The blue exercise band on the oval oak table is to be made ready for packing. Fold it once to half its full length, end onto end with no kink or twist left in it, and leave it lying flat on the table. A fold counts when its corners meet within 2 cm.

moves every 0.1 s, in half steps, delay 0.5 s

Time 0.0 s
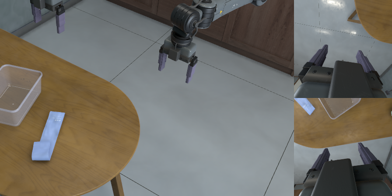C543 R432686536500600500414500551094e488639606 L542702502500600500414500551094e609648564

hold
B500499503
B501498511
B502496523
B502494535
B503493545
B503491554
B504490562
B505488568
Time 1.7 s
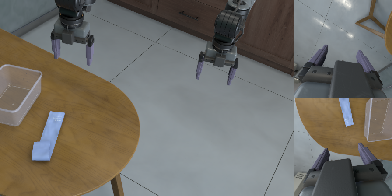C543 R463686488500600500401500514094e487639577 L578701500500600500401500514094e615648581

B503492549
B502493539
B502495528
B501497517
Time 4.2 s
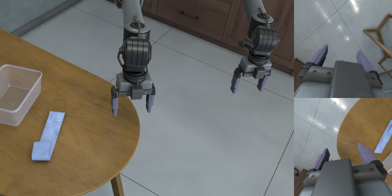C543 R508705457500600500403500476094e499655547 L610720511500600500403500476094e614663601

R500514500e500526500 L500514500e500526500
hold
hold
hold
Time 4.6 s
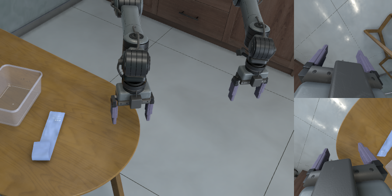C543 R508714457500600500403500476094e499664547 L610729511500600500403500476094e614672601

hold
R487502503
R473504504498502499495
R448508510
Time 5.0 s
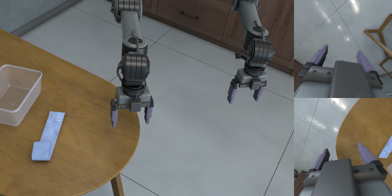C543 R508716457500600500403500476094e499669547 L610731511500600500403500476094e614678601

R427512515496502500491
R411512516494504499500
R404512517494504499495
R402514517496504500500
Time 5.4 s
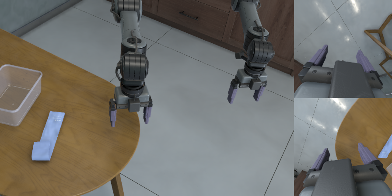C543 R506716457500600500403500476094e498669547 L610731511500600500403500476094e614678601

R402514517496504500496
R402514517494504499500
R401514519494504499496
R402514517494504499500
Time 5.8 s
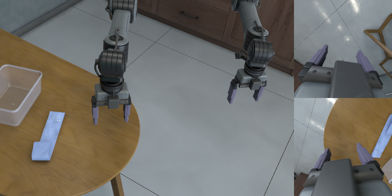C543 R490719460501600496402500479080e494672552 L610731511500600500403500476094e614678601

R403514514494504499494
R409520503493506501500
R416526489493506501500
R436532468496504500500
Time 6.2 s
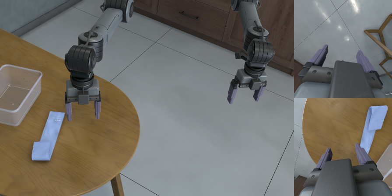C543 R468722464502600492402500481072e490673556 L610731511500600500403500476094e614678601

R456538446496504500500
R478540433496502500500
R494538432496502500500 L500500500
R501528449
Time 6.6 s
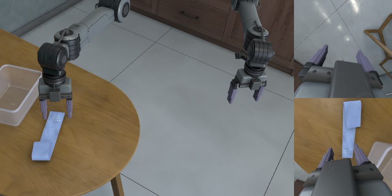C543 R447726466502599487401500485066e486673555 L610732511500600500403500476094e614678601

R503518468
hold
R502502496
hold
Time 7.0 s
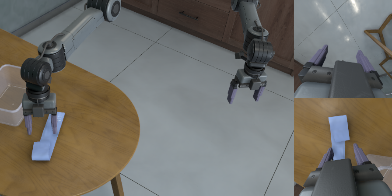C543 R439734454503599484401501487066e478666545 L610731511500600500403500476094e614678601

hold
R502506496
R504510493500500500460
R501508494500500500460
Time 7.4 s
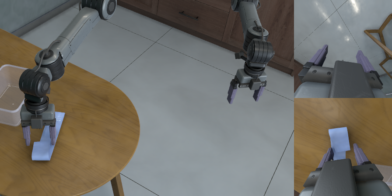C543 R439737448502599483401500488066e475660537 L610732511500600500403500476094e614678602

R499504497500500500460
hold
hold
R500500500500502500460
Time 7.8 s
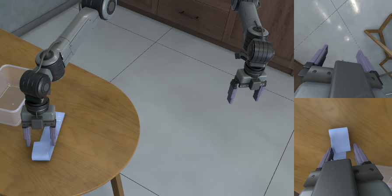C543 R439739448502599483401500487066e475660536 L610732511500600500403500476094e614678602

R500500500500502500490
R500500500500500500490
R500502500500498500493
R500500500500500500493
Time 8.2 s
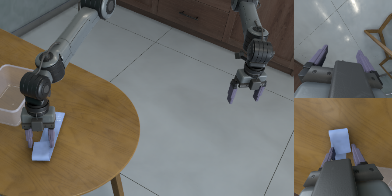C543 R439739447502599483401500487048e474658535 L610732511500600500403500476094e614678602

R500500500500500500490
R502500501500500500490
R502498501500500500495
R503490508
